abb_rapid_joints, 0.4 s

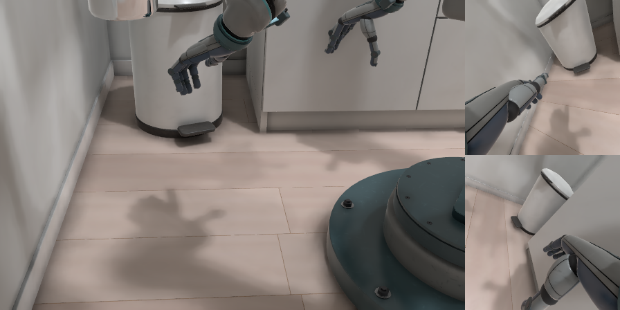R joints 130 9 -3 143 -14 58 -20, 369 -226 270, 0 0 -100, 99 -11 0, 93, tips 15 -10 122, 21 103 119, 4 105 123, -13 105 119, -28 101 98. L joints 131 -1 2 123 -12 34 -10, 485 167 279, 0 0 -100, -99 11 0, 0, tips 64 -96 79, 23 -89 110, 5 -93 116, -14 -87 111, -33 -78 97. Torso joints 282. Camera -19 877 660, 47 -73 -50, -84 -55 2
T_ROB_R: MoveAbsJ [130.3,8.7,-3.3,142.8,-14.1,58.4,-20.2], vmax, fine, tool0;
T_ROB_R: g_MoveTo 93.1;
T_ROB_R: Set_thumb [14.8,-9.7,122.0];
T_ROB_R: Set_index [21.3,103.4,119.1];
T_ROB_R: Set_middle [3.9,105.1,122.9];
T_ROB_R: Set_ring [-12.6,105.3,119.5];
T_ROB_R: Set_little [-28.4,101.5,98.4];
T_ROB_L: MoveAbsJ [130.6,-0.7,2.4,123.1,-12.2,34.3,-10.1], vmax, fine, tool0;
T_ROB_L: g_MoveTo 0.0;
T_ROB_L: Set_thumb [64.5,-96.2,79.3];
T_ROB_L: Set_index [23.2,-88.6,110.1];
T_ROB_L: Set_middle [4.8,-93.0,115.8];
T_ROB_L: Set_ring [-14.0,-87.3,111.1];
T_ROB_L: Set_little [-33.2,-78.1,96.7];
Set_torso [281.9];

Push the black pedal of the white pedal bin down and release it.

T_ROB_R: MoveAbsJ [130.2,7.1,-0.6,141.9,-10.4,57.4,-20.4], vmax, fine, tool0;
T_ROB_L: MoveAbsJ [123.3,-6.5,6.8,116.2,-13.2,43.7,-12.9], vmax, fine, tool0;
T_ROB_L: Set_thumb [64.6,-95.9,79.4];
T_ROB_L: Set_index [23.1,-88.3,110.0];
T_ROB_L: Set_middle [4.8,-92.5,115.6];
T_ROB_L: Set_ring [-14.1,-86.9,111.1];
T_ROB_L: Set_little [-32.8,-76.8,96.2];
